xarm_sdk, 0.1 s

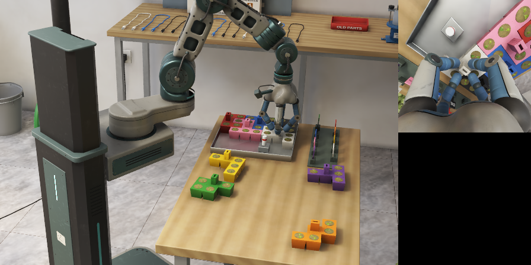R 468 -257 860, 0 2 -100, 83 56 1, 32, tips 0 -26 157, 23 0 157, 0 24 157, -23 0 157. Base. Camera -1010 -1463 1740, 61 66 -43, 73 -68 1
arm.set_servo_cartesian([467.6, -256.9, 860.5, 179.7, -1.0, 124.2])
arm.set_gripper_position(167)
arm.move_thumb(0.0, -26.3, 156.9)
arm.move_index(23.0, 0.0, 157.4)
arm.move_middle(0.0, 24.2, 157.1)
arm.move_ring(-23.1, 0.0, 157.2)
base.move(0.0, 0.0, 0.0)

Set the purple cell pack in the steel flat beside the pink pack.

arm.set_servo_cartesian([463.5, -269.1, 882.7, 179.7, -1.0, 124.3])
arm.set_gripper_position(211)
arm.move_thumb(0.0, -28.9, 156.8)
arm.move_index(29.7, 0.0, 157.4)
arm.move_middle(0.0, 29.2, 157.2)
arm.move_ring(-29.2, 0.0, 157.3)
